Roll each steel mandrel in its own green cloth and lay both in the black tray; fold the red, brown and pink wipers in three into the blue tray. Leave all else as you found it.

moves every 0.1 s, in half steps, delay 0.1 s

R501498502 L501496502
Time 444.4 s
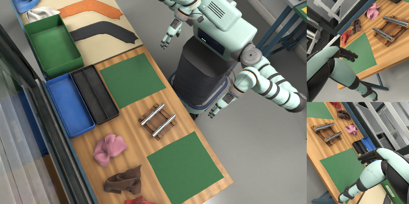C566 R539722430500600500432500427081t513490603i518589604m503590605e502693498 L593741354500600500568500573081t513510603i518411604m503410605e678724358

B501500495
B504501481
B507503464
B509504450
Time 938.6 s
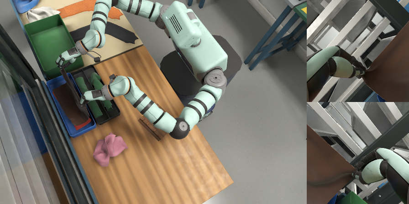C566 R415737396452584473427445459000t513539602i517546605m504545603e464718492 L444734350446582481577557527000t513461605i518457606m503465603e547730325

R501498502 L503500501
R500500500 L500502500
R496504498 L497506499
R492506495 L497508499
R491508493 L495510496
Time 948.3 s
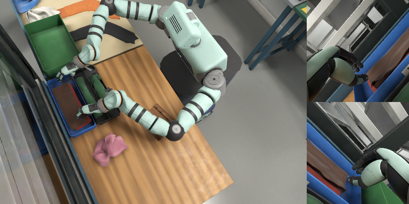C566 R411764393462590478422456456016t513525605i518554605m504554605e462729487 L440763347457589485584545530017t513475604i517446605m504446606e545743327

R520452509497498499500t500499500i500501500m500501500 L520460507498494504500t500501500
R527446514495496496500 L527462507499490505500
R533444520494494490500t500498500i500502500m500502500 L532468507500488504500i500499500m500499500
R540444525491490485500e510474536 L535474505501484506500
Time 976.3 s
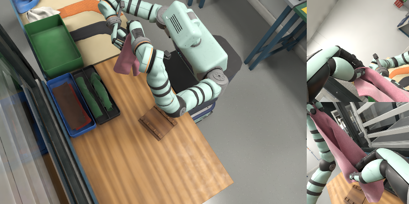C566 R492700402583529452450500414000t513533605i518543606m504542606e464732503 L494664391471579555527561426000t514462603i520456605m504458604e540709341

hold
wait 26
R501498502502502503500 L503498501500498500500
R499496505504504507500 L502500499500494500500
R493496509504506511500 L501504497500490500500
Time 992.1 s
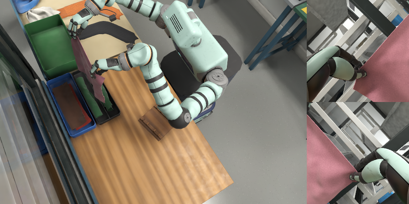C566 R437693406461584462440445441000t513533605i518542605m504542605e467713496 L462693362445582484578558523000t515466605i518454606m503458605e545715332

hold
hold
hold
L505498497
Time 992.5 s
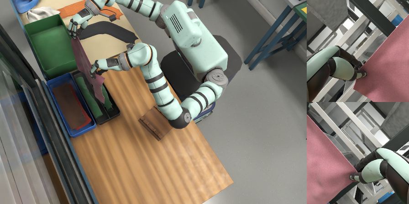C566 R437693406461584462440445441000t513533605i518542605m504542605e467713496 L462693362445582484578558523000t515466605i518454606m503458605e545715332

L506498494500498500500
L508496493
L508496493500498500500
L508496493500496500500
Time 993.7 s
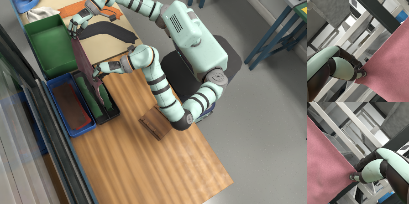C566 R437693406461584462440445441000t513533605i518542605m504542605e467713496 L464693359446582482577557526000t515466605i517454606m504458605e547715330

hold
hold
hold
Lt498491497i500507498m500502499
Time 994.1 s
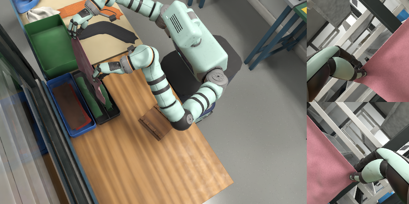C566 R437693406461584462440445441000t513533605i518542605m504542605e467713496 L464693358446582481577557527000t515466605i517454606m504458605e547715330

Lt499484494i499511496m500505498
L504498502t500478490i499516493m501507497
L501498506m501507497
L500496507t501478490i500516493
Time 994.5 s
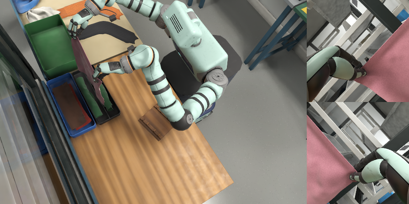C566 R437693406461584462440445441000t513533605i518542605m504542605e467713496 L464693358446582481577557527000t515464605i516455606m504460604e547715330

L499496505t501479490
L500496504
hold
Lt498479490
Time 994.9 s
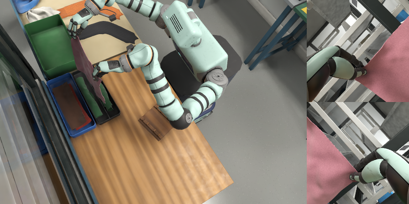C566 R437693406461584462440445441000t513533605i518542605m504542605e467713496 L463693360446582481577557527000t517463604i520456606m504462604e546715331

hold
hold
hold
hold
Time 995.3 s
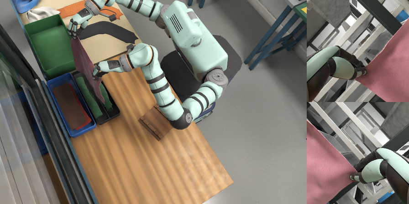C566 R437693406461584462440445441000t513533605i518542605m504542605e467713496 L463693360446582481577557527000t517463604i520456606m504462604e546715331

hold
R499496498 L499498498
R495496496500502500500 L495498496
R489498493500504500500 L489498493
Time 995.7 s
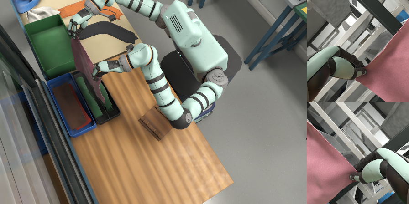C566 R436693406461584462440445441000t513533605i518542605m504542605e467713496 L463693359446582481577557527000t517463604i520456606m504462604e546715331

R485500490500504500500 L485500490
R482502490500506500500 L481500488
R478502487500506500500 L478502487
R478500487498506501500 L478502487
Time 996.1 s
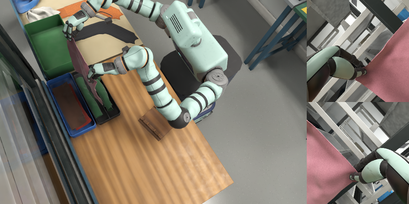C566 R432694404460584464437446444000t513533605i518542605m504542605e466713493 L458693357446582481577557527000t517463604i520456606m504462604e545716332

R480500486498506501500 L478502487
R478502487500506500500 L478502487
R478502487501506502500 L478502487
R477502485499506503500 L478502487
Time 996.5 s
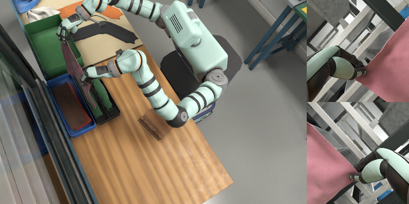C566 R426695401458584466435446447000t513533605i518542605m504542605e466714489 L453695354446582481578557527000t517463604i520456606m504462604e543717333

R478504487498506501500 L479504489
R478504487500504500500 L478504487498498501500
R478504487500504500500 L478504487
R480504486500506500500 L479504489
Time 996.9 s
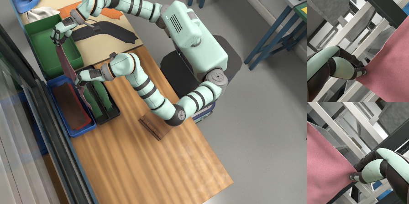C566 R421696398457584467433446449000t513533605i518542605m504542605e465714485 L447696351446582480577557527000t517463604i520456606m504462604e541718335

R479504489499506503500 L479504489
R481504488499504503500 L478506487
R479506489500504500500 L478506487
R478508487500504500500 L480506486
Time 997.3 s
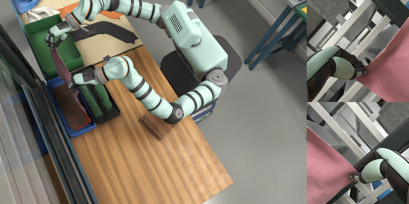C566 R415698395456584469431446452000t513533605i518542605m504542605e465715481 L441698348446582480577557527000t517463604i520456606m504462604e539718337

R478508487498504501500 L481508488
R479508489498504501500 L479508489
R481508488501504502500 L479508489
R481508488501506502500 L481508488
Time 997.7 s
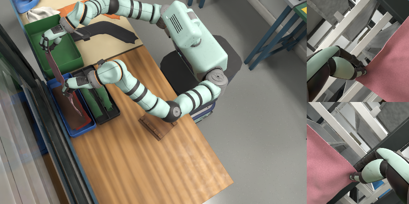C566 R410701392455584470430446454000t513533605i518542605m504542605e465716477 L436700345446582480577557527000t517463604i520456606m504462604e537719340

R481508488 L481510488
R481510488500504500500 L481510488
R479512489500504500500 L482512490
R482512490498504501500 L482512490
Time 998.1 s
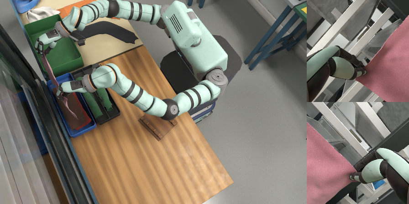C566 R405703389454584472428446456000t513533605i518542605m504542605e465717472 L431703343446582480577557527000t517463604i520456606m504462604e535720342

R482512490498504501500 L482512490
R485510490500504500500 L486510492
R487508494 L489510493
R492506495 L492506495
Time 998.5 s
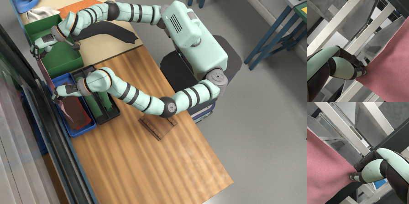C566 R400707387453584473427446458000t513533605i518542605m504542605e466718469 L427707340446582480577557527000t517463604i520456606m504462604e533720345

R496504498499502503500 L496504498
R499500498
L503498501
hold
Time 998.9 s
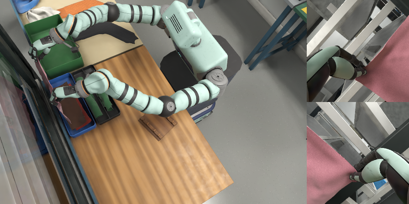C566 R398708386452584473427445459000t513533605i518542605m504542605e466719467 L425708340446582480577557527000t517463604i520456606m504462604e532721346

hold
hold
hold
R504498502
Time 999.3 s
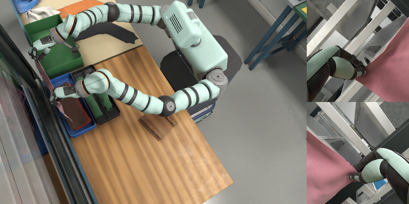C566 R399708386452584473427445459000t513533605i518542605m504542605e466719467 L425708340446582480577558527000t517463604i520456606m504462604e532720346

R505496504
hold
hold
hold
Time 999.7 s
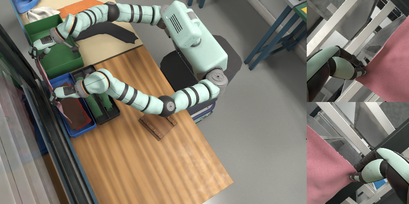C566 R399708386452584473427445459000t513533605i518542605m504542605e466719467 L425708340446582480577558527000t517463604i520456606m504462604e532720346

hold
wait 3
R505498501 L504498500
R508500502
R509502504 L502500499
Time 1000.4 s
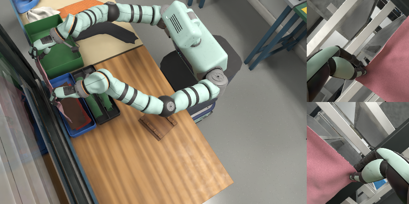C566 R399708386452584473427445459000t513533605i518542605m504542605e466719468 L425708340446582480577558527000t517463604i520456606m504462604e532720346

R510504506 L500502500
R509506504 L500502500
R508506502 L502504499
R507506503501500497500 L503506498
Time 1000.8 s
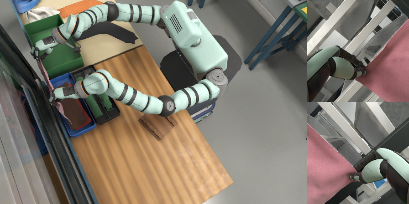C566 R400709387452583473427445459000t513533605i518542605m504542605e465720469 L424709339446582480577558527000t517463604i520456606m504462604e532721346

R507508503 L503508498
R505510501500500500500 L503510501
R504510502 L504510502
R503510501 L504510500
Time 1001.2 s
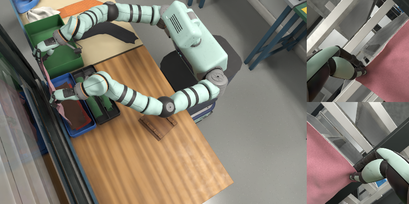C566 R401712387453584473427446459000t513533605i518542605m504542605e465721471 L424711339446582480577558527000t517463604i520456606m504462604e532722346

R504510500 L504512500
R504510500 L505512501
R504510502 L504510502
R504508502 L503510501
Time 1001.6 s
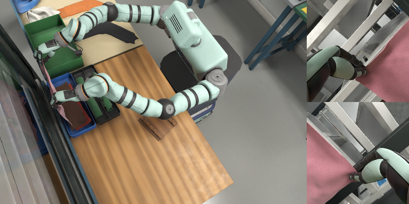C566 R401715387453584473427446459000t513533605i518542605m504542605e464723471 L424714339446582480577558527000t517463604i520456606m504462604e532725344

R503506501 L504508502
R504506500 L507504503
R505504501 L508504502
R508502505 L511504503
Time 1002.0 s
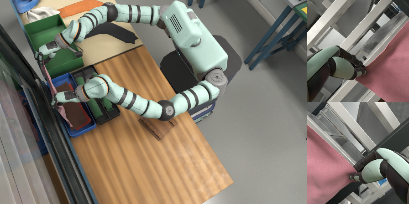C566 R401717387453584473427446459000t513533605i518542605m504542605e464724472 L424716339446582480577558527000t517463604i520456606m504462604e532726343

R510502506 L513502506
R510502506 L516502507
R510500506 L516500507
R512498505e500498507 L516500507
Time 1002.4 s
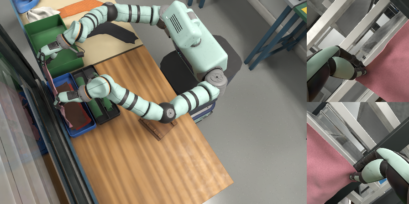C566 R402719388453584473427446459000t513533605i518542605m504542605e463725474 L426718340446582480577558527000t517463604i520456606m504462604e533728341

R512498505 L514500508e505504492
R509498504 L513498506e501496495
R508496505 L510494506
hold
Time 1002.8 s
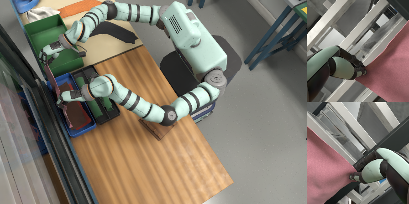C566 R404719389453584473427446459000t513533605i518542605m504542605e463725476 L428718341446582480577558527000t517463604i520456606m504462604e535729338

L505496501
hold
R504496500
hold
hold
